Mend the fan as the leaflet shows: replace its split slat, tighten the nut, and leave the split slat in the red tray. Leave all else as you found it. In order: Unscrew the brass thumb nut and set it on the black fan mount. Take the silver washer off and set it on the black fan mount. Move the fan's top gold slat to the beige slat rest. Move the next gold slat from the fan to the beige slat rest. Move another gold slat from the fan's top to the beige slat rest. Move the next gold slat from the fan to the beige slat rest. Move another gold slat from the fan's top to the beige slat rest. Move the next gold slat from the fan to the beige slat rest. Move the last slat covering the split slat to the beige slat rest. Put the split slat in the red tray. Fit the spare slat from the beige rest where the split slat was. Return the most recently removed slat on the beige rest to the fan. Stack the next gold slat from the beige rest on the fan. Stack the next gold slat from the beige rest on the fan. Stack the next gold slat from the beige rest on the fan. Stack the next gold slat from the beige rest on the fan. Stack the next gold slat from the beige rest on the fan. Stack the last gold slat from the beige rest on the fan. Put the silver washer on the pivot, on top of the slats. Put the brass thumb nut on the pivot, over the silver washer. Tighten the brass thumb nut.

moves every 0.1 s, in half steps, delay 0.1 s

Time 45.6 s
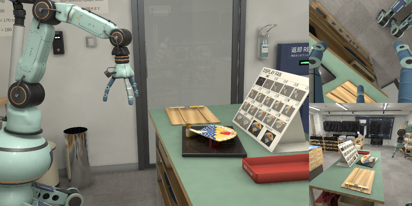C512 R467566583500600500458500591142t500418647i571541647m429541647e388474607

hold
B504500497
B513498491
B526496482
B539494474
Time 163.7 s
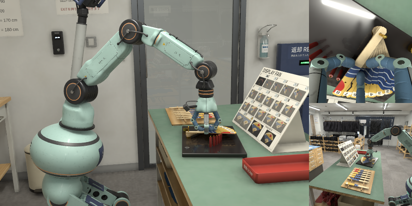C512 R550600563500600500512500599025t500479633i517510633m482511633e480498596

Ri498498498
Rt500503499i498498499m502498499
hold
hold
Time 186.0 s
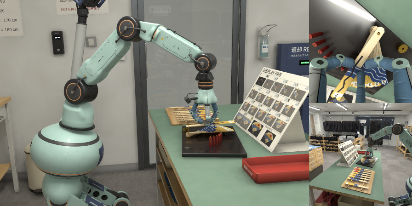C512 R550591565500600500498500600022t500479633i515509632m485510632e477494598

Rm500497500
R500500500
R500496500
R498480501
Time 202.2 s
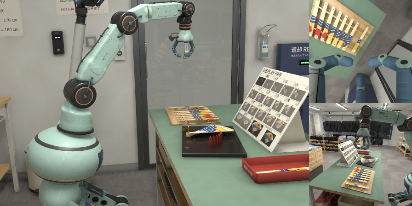C512 R539534685498599517490483598034t500475633i521513633m478513633e466487630

B500522499
B500519499
B499515500
B499511500
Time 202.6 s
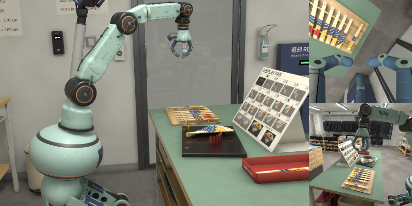C512 R538534693498599517490483598034t500475633i521513633m478513633e465487638

B500508500
hold
hold
hold
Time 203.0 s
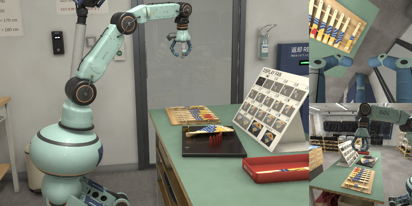C512 R537534695498599517490483598034t500475633i521513633m478513633e465487640

hold
hold
hold
hold
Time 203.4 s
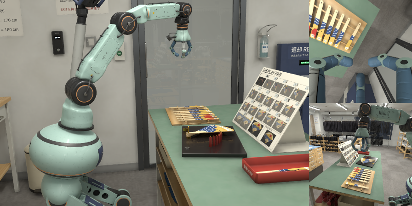C512 R537534695498599517490483598034t500475633i521513633m478513633e465487640

R500520500
R499544503
R499576504
R499602504500498500500
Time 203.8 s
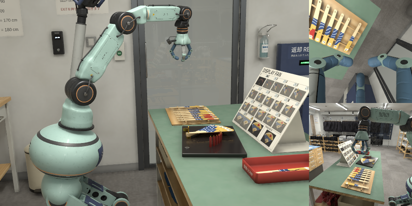C512 R537543695498599517490483598034t500475633i521513633m478513633e464486639

R499618504
R500624506
R500626506
R499620504501498497500
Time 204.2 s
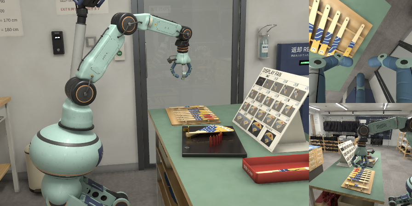C512 R537567696497599517489483598034t500475633i521513633m478513633e466487640

R499612503
R499598503
R499588503
R501572502
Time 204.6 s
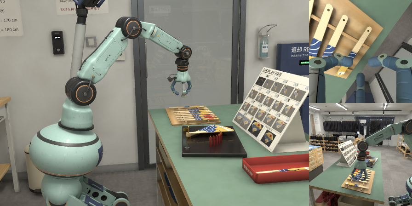C512 R537590697498598517488483598034t500475633i521513633m478513633e470492643

R500558500
R500544500
R500524500
R500508500
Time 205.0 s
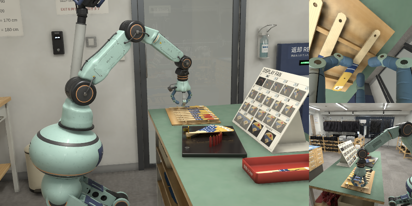C512 R537602697498598517488483598034t500475633i521513633m478513633e474496645

hold
hold
R505506502500502500500
R510512503
R508516504
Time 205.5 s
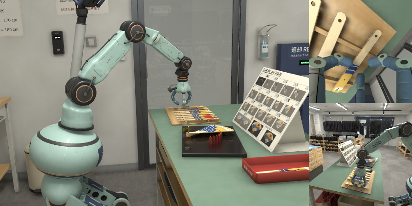C512 R537603697498598517489483598034t500475633i521513633m478513633e475497645

R503516501
R500510500
hold
hold
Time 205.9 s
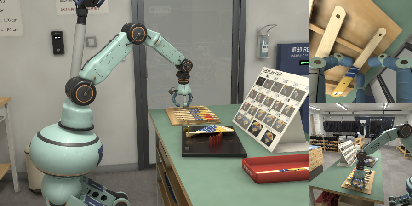C512 R538606698498598517489483598034t500475633i521513633m478513633e476499646

Rt500505500i496497500m505497500
hold
Rt500505500i495497500
Rt500499500i498499500
R500502500t500500499i497498498m503498498
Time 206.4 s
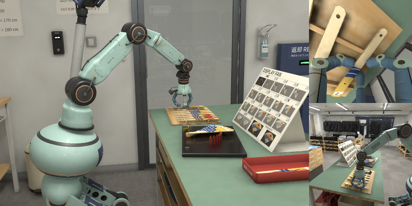C512 R538606698498598517489483598026t500479633i518511633m482511633e476499646

Rt500501498m503498497
Rt500503499i496498498m504497498
Rt500503499
Ri498498499
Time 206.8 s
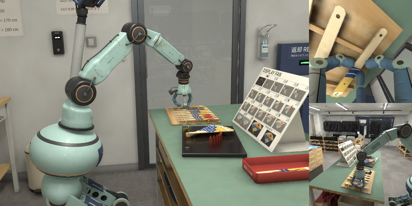C512 R538606698498598517489483598023t500478632i516510632m484510632e476499646

Ri498498499
hold
R500498500
R500488500
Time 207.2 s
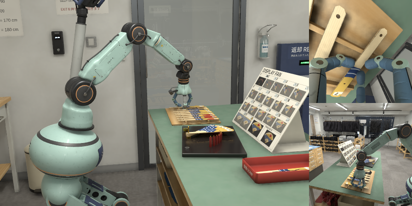C512 R538606698498598517489483598022t500479632i515510632m485509632e476499646

R499474498
R500450489
R502430476
R505430443500502500500
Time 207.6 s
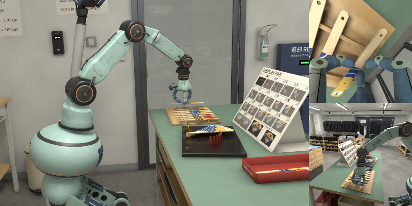C512 R538598696499598517489483598022t500479632i515510632m485509632e474496645

R508446413
R509464393501502502500
R510480384
R511490373498502501500
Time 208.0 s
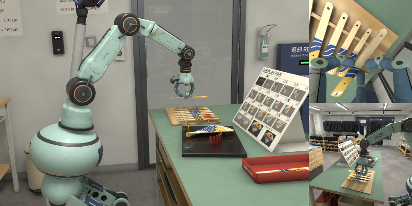C512 R540587676499598518491482598022t500479632i515510632m485509632e469488635

R512498371
R511500369498502501500
R511500369
R512500371498502501500
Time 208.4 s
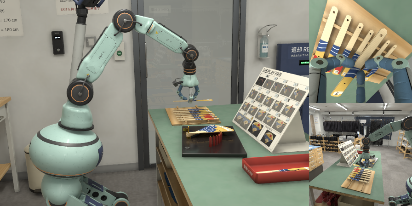C512 R542587648499598518492482598022t500479632i515510632m485509632e467485625

R511502369
R511502369498502501500
R512500371497504499500
R514500370
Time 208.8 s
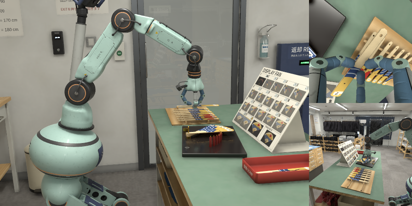C512 R545587616499598518494482598022t500479632i515510632m485509632e468485613

R514500370498502501500
R512502371498502501500
R511502373
R510504378498502501500
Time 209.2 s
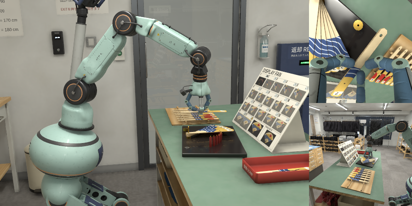C512 R548587591499598518495482598022t500479632i515510632m485509632e472488606

R510508390
R508522425
R504530463499502498500
R502520487
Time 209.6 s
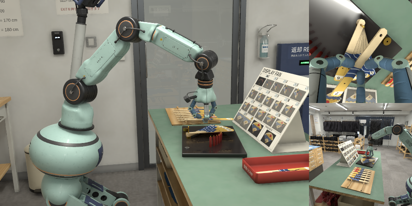C512 R549591570499598518496482598022t500479632i515510632m485509632e477496594

hold
hold
R501500502
R500502500
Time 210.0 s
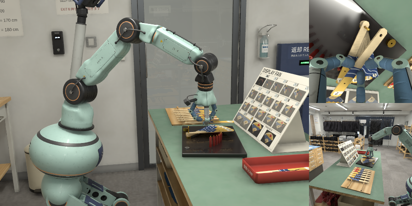C512 R549592570500598518497482598022t500479632i515510632m485509632e477496594

R501502491
R502502482
R503504480
R503504480
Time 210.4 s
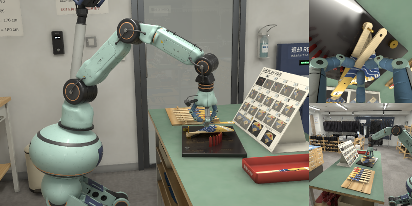C512 R550592567500598518497482598022t500479632i515510632m485509632e478497593

hold
R501500496
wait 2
R500502500
R500506500
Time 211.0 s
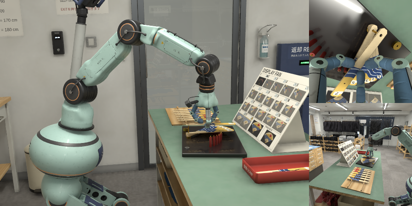C512 R550593565500598518497482598022t500479632i515510632m485509632e479498592

R500508500
R500506500
hold
hold
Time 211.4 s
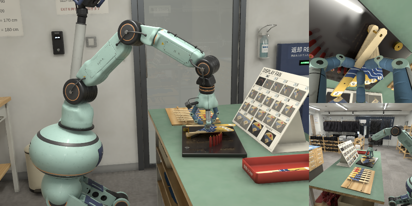C512 R550594565500598518497482598022t500479632i515510632m485509632e479498592

hold
R500502500
R500504500
R500506500
R500506500
R500506500
